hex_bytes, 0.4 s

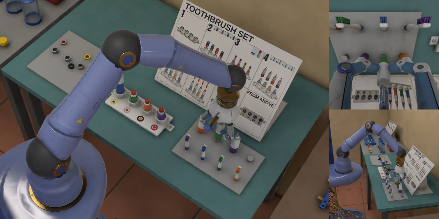R 217 1263 806, 0 100 0, -41 0 91, 19, tips 0 -19 132, 15 9 132, -15 8 132. Base. Camera 2186, 3 82 57, 100 -4 0

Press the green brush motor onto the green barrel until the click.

80180556A800800800F7D800800800800800800800800800800800800
